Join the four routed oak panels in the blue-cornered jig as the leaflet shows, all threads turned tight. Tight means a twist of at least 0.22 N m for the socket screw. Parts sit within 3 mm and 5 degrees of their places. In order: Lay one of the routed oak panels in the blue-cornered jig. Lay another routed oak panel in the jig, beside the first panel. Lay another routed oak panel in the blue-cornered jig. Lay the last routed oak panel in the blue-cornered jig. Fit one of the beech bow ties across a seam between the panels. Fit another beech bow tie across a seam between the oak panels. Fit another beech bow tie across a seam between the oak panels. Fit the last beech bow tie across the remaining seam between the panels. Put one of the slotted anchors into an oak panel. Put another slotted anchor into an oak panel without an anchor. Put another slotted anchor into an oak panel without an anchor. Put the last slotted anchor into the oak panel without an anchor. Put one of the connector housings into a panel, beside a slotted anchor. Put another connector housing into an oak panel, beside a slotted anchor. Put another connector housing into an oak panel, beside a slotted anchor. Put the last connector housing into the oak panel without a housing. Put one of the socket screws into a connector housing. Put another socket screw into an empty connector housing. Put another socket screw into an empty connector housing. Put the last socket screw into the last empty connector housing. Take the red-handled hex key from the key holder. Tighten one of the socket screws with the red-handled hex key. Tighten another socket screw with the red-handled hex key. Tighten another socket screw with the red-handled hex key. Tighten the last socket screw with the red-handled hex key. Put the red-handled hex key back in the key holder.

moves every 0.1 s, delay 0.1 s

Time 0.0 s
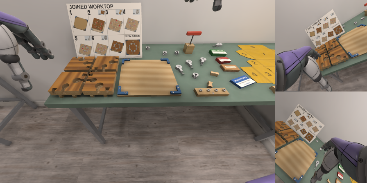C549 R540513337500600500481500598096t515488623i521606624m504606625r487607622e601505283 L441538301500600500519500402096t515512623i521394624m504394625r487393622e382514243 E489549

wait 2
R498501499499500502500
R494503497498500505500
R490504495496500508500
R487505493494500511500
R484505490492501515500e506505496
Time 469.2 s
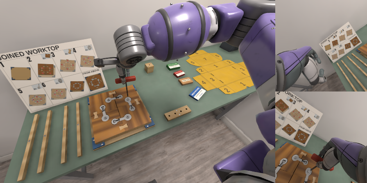C549 R483579336496600501475498597014t515530625i520558626m504559625r487558622e566520319 L376526270500600500537500407012t518472606i518434608m506457574r490460565e380524189 E478549

hold
hold
hold
R500503499e499498500
R500507499500501500500e499501501
R500509499e498503501
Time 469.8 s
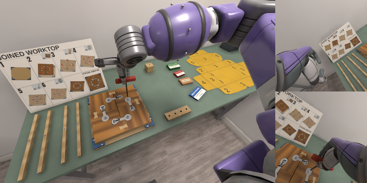C549 R483580336496600501475498597014t514530625i520558626m504559625r487559622e567520319 L376526270500600500537500407012t518472606i518434608m506457574r490460565e380524189 E478549

R500509499
R500507500
R500507500
R500504500
R500504500
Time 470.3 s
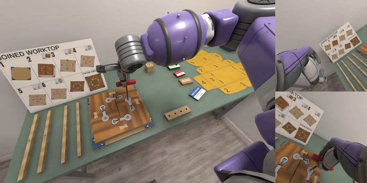C549 R483584335496600501475498597014t514530625i520558626m504559625r487559622e566522319 L376526270500600500537500407012t518472606i518434608m506457574r490460565e380524189 E478549

hold
hold
hold
R500501500
R500499500499502500500
R500499502499515500500
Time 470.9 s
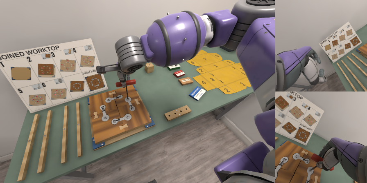C549 R483585335496600501476498597014t514530625i520558626m504559625r487559622e566522319 L376526270500600500537500407012t518472606i518434608m506457574r490460565e380524189 E478549

R500500503500526500500
R500502502501519500500
R500503500500507500500e492498501
hold
hold
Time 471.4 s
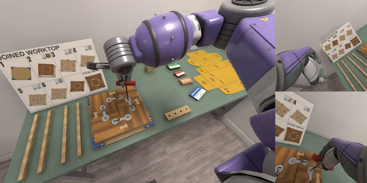C549 R483585336496600501502499600014t514530625i520558626m504559625r487559622e559522321 L376526270500600500537500407012t518472606i518434608m506457574r490460565e380524190 E478549

hold
hold
R500501500
R500499500500497500500
R500499499500485500500
R500500497500472500500
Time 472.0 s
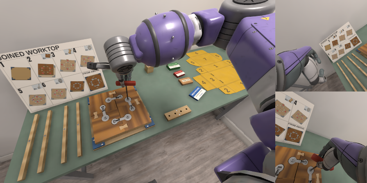C549 R483585336496600501497499600014t514530625i520558626m504559625r487559622e559522321 L376526270500600500537500407012t518472606i518434608m506457574r490460565e380524189 E478549

R501500496500466500500
R501500496501467500500e530499491
R501501498500479501500
R500503499
R500503500500499500500
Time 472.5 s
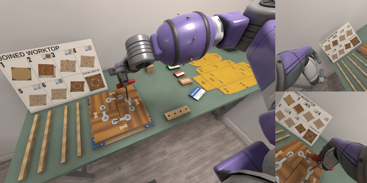C549 R483585335495600499451498587014t514530625i520558626m504559625r487559622e572523317 L375526270500600500537500407012t518472606i518434608m506457574r490460565e380525189 E478549

R500501500
hold
hold
R499501501500512500500
R499502503499525500500
R499502504500534500500e468500509
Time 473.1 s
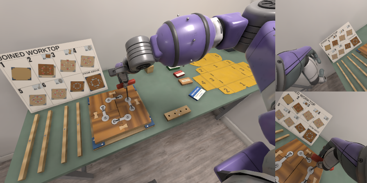C549 R483586335496600500457498590014t514530625i520558626m504559625r487559622e571523318 L375526270500600500537500407012t518472606i518434608m506457574r490460565e380525189 E478549

R500502504500539500500e462499509
R501501504500542500500t503517495e461502508
R501501504500542499500e461505506
R501501504500536499500e467504503
R502501503500529499500e475500501
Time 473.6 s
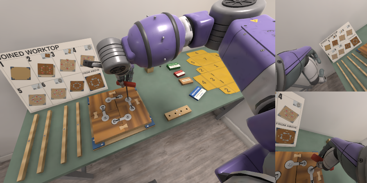C549 R484585337496600502527499596014t514530625i520558626m504559625r487559622e552523322 L376525270500600500537500407012t518472606i518434608m506457574r490460565e380524189 E478549

R502501501500516500500
R500501500500506500500
R500501500
hold
Rt502513496i500490496
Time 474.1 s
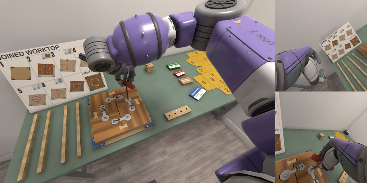C549 R484586338497600503552499585014t515530625i520558626m504559625r487559622e545524322 L376525270500600500537500407012t518472606i518434608m506457574r490460565e380524189 E478549

Rt501504499i500497499m500499500r500499500
Rt500499500i500501500m500501500r500501500
Rt500499500i500501500m500502500r500502500
Rt500499500i500502500m500503500r500503500
Rt500498500i500502500m500503500r500503500
Rt500495500i500507500m500506500r500507500
Rt500493500i500511500m500509500r500510500
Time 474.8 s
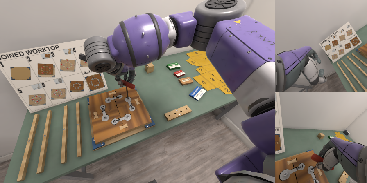C549 R484586338497600503552499585019t514528625i520560626m504562625r487561622e546524322 L376525270500600500537500407012t518472606i518434608m506457574r490460565e380524189 E478549

Rt501496500
hold
Ri500501500
hold
Rt500501500e498495499
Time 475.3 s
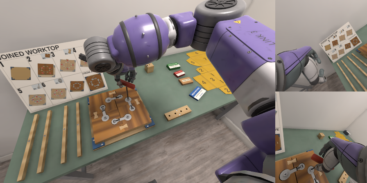C549 R484586338497600503552499585034t515522625i520571626m504571625r487571622e546524322 L376525270500600500537500407012t518472606i518434608m506457574r490460565e380524189 E478549

R500500500499500499500
R500500499498501499500e497493499
R501500499498502498500e495491499
R501497500498502498500
R500492499499499499500
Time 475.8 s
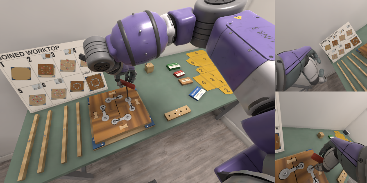C549 R485586337499600501553500585033t515523625i520571626m504571625r487571622e544521322 L376526270500600500537500407012t518472606i518434608m506457574r490460565e380524189 E478549

R499487499500494500500
R499486499500484500500e513488498
R499487498500472500500e523486497
R499492496500460500500e536495497
R500498495499451500500e547506496
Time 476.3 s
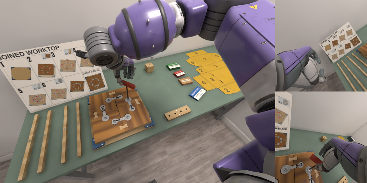C549 R484580337500600500532500595033t515523625i520571626m504571625r487571622e549516321 L376526270500600500537500407012t518472606i518434608m506457574r490460565e380524189 E478549

R501500495499447500500e551508492
R501500496500447501500e550506488
R501499496500448501500
R503501496500448500500
R504501497500454501500
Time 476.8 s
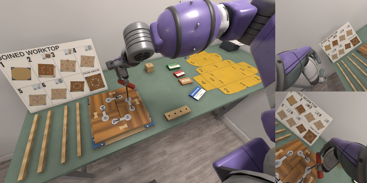C549 R484580334501600500440501580033t515523625i520571626m504571625r487571622e574519316 L376526270500600500537500407012t518472606i518434608m506457574r490460565e380525189 E478549

R503500498499458501500
R503500499499460501500
R503500500500462501500
R503500500500461500500e495521505
R504500500500458500500e488529508
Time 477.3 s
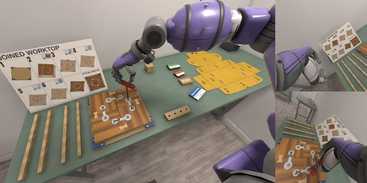C549 R486580333500600500401500514033t515523625i520571626m504571625r487571622e581523313 L376526270500600500537500407012t518472606i518434608m506457574r490460565e380524189 E478549

R505501500500452500500e478525511
R504501501500452500500e471514512
R503503501500458500500e470508511
R502506501500470500500
R501510501500482500500
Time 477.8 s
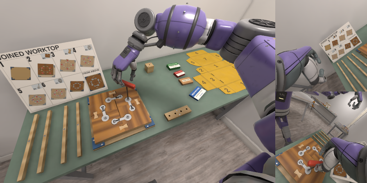C549 R488580333500600500422499437033t515523625i520571626m504571625r487571622e570533318 L376526270500600500537500407012t518472606i518434608m506457574r490460565e380524189 E478549

R501513501501492499500
R500513500501497499500
R499510500500507500500
R498505499500525500500
R498502498500539500500e531494490
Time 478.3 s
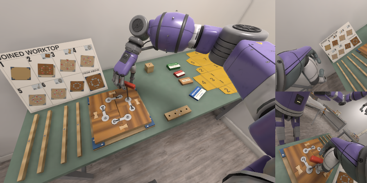C549 R488586333500600500432500427033t515523625i520571626m504571625r487571622e567536319 L376526270500600500537500407012t518472606i518434608m506457574r490460565e380524189 E478549

R497501498500546500500
R496500499500546500500r500500499
R496500500500545501500
R496499500500542501500
R496499500500540500500
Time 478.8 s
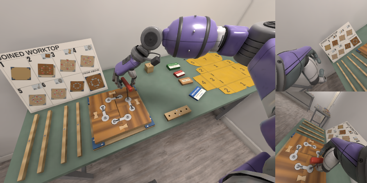C549 R487587333501600500400501498033t515523625i520571626m504571625r487572621e581532314 L376526270500600500537500407012t518472606i518434608m506457574r490460565e380524189 E478549

R496499501500540500500
R496500503500543501500
R496500504500546501500
R497500504500549500500
R497500504500549500500e463501514
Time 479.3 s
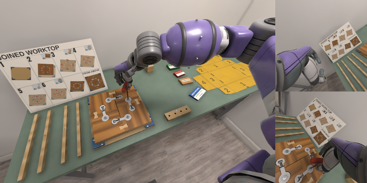C549 R485586334500600499429500570033t515523625i520571626m504571625r487572621e578531315 L376526270500600500537500407012t518472606i518434608m506457574r490460565e380524189 E478549

R498500505500549500500e457499513
R499500505500550499500e453501512
R501500505500549499500e453502509
R502501504500549499500e454489506
R502500504500550499500e454472502
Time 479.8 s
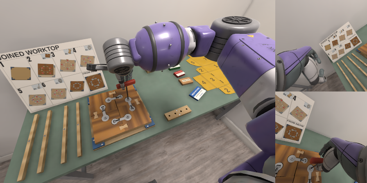C549 R484586336499600499511501599033t515523625i520571626m504571625r487572621e557532322 L376526270500600500537500407012t518472606i518434608m506457574r490460565e380524189 E478549

R503500503499549498500e457466498
R503499503500544499500e463470495
R503499502500535499500e472478494
R502499501500522500500e483488496
R501500500500510500500
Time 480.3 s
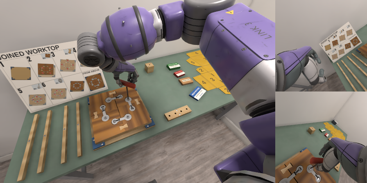C549 R486586338500600500581500559033t515523625i520571626m504571625r487572621e536518321 L376526270500600500537500407012t518472606i518434608m506457574r490460565e380524189 E478549

hold
hold
hold
R498497500500488500500e502485497
R497492499500475500500
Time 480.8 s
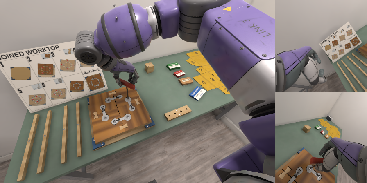C549 R486586338500600500586500551033t515523625i520571626m504571625r487572621e535517320 L376526270500600500537500407012t518472606i518434608m506457574r490460565e380524189 E478549

R497487498500463500500e520479497
R497487497500455500500
R498488497500452500500
R498492496500452500500
R499496495500451500500
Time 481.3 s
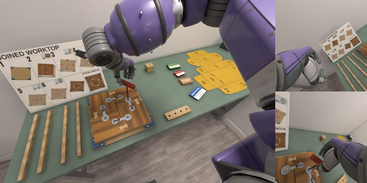C549 R484581337500600500533500594033t515523625i520571626m504571625r487572621e547508319 L376526270500600500537500407012t518472606i518434608m506457574r490460565e380524189 E478549

R500499495500451500500e547504494
R501500496499451500500e548506492
R502500496499452501500e543507490
R503500497499454501500e536508490
R503500497500457500500
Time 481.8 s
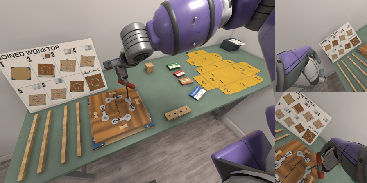C549 R484580334501600500444501583033t515523625i520571626m504571625r487572621e570510315 L376526270500600500537500407012t518472606i518434608m506457574r490460565e380524189 E478549

R503501498499460500500
R503500499499462501500
R503500500500465501500
R503500500500464501500e504528504
R503500500500462500500e499536507
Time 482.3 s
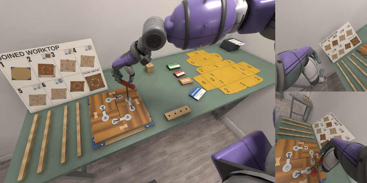C549 R486580333500600500403500523033t515523625i520571626m504571625r487572621e580514312 L376526270500600500537500407012t518472606i518434608m506457574r490460565e380524189 E478549

R505501500500458500500
R504500501500455500500
R503501501500455500500
R503503501500460500500
R502506501500470500500e476505508
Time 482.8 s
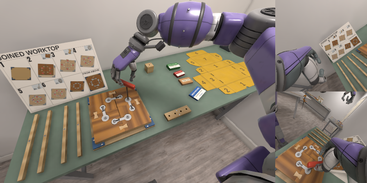C549 R488580333500600500414500448033t515523625i520571626m504571625r487572621e573528317 L376526270500600500537500407012t518472606i518434608m506457574r490460565e380524189 E478549

R501510501500482500500e484502505
R501513501501491500500
R501513500
R500510500500508499500
R498505499500525499500
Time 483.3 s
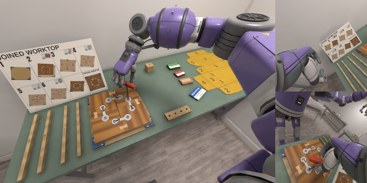C549 R489585333499600500435500424033t515523625i520571626m504571625r487572621e566530320 L376526270500600500537500407012t518472606i518434608m506457574r490460565e380524189 E478549

R497502498500539500500
R496500498500546500500e531488488
R496499499500545500500e525483489
R496499500500541501500e518483491
R496500500500539501500
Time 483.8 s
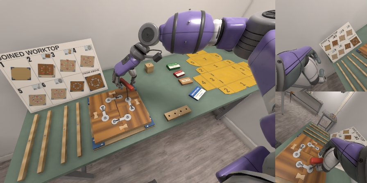C549 R487587333501600500402501481033t515523625i520571626m504571625r487572621e577527315 L376526270500600500537500407012t518472606i518434608m506457574r490460565e380524189 E478549

R496499501500537500500
R497500501500536500500e498486499
R497500501500537500500
R496500502500542500500
R496501504500546500500e477500510
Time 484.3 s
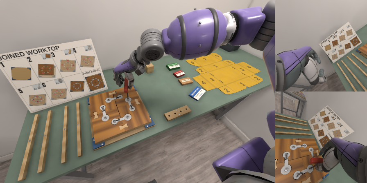C549 R485587333501600499412501548033t515523625i520571626m504571625r487572621e579520314 L376526270500600500537500407012t518472606i518434608m506457574r490460565e380525189 E478549

R497499505501548500500e469498512
R498499505501549500500e461497512
R498499505501550500500e457499512
R500500505500549500500e454501509
R501501504500549499500e456504507
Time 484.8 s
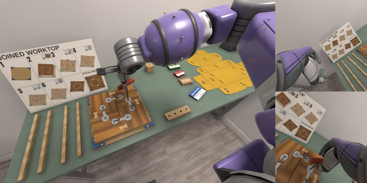C549 R484586335499600500482500598033t515523625i520571626m504571625r487572621e562519320 L376526270500600500537500407012t518472606i518434608m506457574r490460565e380524189 E478549

R501499505500549499500t500500499e458505504
R502502503499549499500e458495500
R503501503499548499500e459480495
R503499502500539499500e468482494
R502499501500530499500e478489495
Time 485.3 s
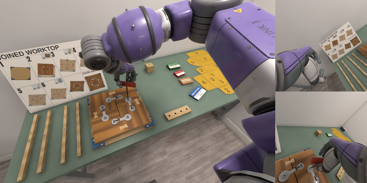C549 R485587338500600499567501574034t515523624i520571626m504571625r487572621e539517321 L376526270500600500537500407012t518472606i518434608m506457574r490460565e380524189 E478549

R502500501500517499500
Rt500500501
hold
hold
R499497499500488501500e506492499
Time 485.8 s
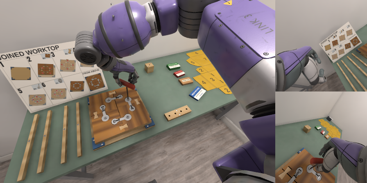C549 R486586338500600500585500552034t515522625i520571626m504571625r487572621e533514320 L376526270500600500537500407012t518472606i518434608m506457574r490460565e380524189 E478549

R498493498500475501500
R498488497500464500500
R497487497500455500500
R497488496500452500500e536485497
R498491496500452500500e541489496
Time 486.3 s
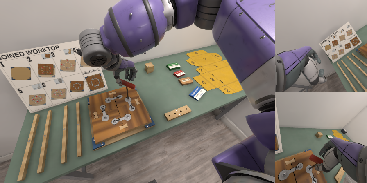C549 R484582337500600500548500587034t515522625i520571626m504571625r487572621e543509319 L376526270500600500537500407012t518472606i518434608m506457574r490460565e380524189 E478549

R500495495500451500500e546497495
R500498495500451501500e548504494
R501501496500452500500e546509493
R502500497500452500500e544508490
R503501497499454500500
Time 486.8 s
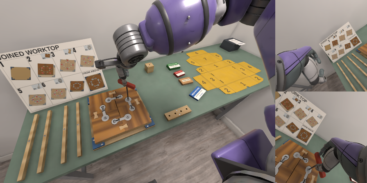C549 R484580334500600500460500592034t515522625i520571626m504571625r487572621e566507316 L376526270500600500537500407012t518472606i518434608m506457574r490460565e380524189 E478549

R503501497499457500500e526504491 Le500501500
R503500498499461501500
R503500499499465501500
R502500500500466501500e509516500
R502500500500464500500e506532505
